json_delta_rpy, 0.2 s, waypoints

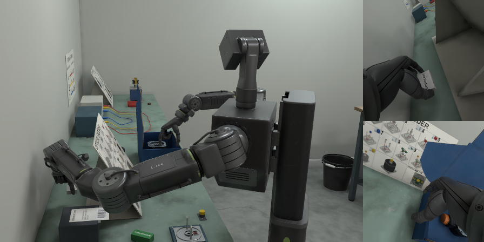R 401 -270 141, -9 26 -96, 94 34 0, 39, tips 13 4 104, 13 74 105, 5 36 62, -8 34 55, -18 33 50. L 625 114 72, -15 -14 -98, -70 72 0, 29, tips 12 -10 104, 13 -65 105, 5 -38 52, -8 -34 48, -18 -34 43. Base. Camera -103 1150 655, 29 -92 -26, -95 -31 2

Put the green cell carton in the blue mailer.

{"right": {"position": {"x": 0.1, "y": 6.3, "z": 0.0}, "rotation": {"roll": 0.0, "pitch": -0.1, "yaw": -0.5}, "grip": 0.47, "thumb": {"thumb_x": 0.0, "thumb_y": 2.5, "thumb_z": 0.0}, "index": {"index_x": 0.0, "index_y": -2.4, "index_z": 0.0}, "middle": {"middle_x": 0.0, "middle_y": 0.0, "middle_z": 0.1}, "little": {"little_x": 0.2, "little_y": 0.0, "little_z": 0.1}}, "left": {"position": {"x": -1.8, "y": 5.7, "z": 2.0}, "grip": 0.18, "thumb": {"thumb_x": 0.3, "thumb_y": -12.5, "thumb_z": -1.2}, "index": {"index_x": 0.7, "index_y": 12.2, "index_z": -2.0}, "middle": {"middle_x": 0.0, "middle_y": 0.0, "middle_z": -0.1}, "ring": {"ring_x": -0.8, "ring_y": -0.8, "ring_z": -0.8}, "little": {"little_x": 0.1, "little_y": -0.7, "little_z": -0.8}}, "base": {"forward": 0.0, "left": 0.5, "turn_left": 0.0}}
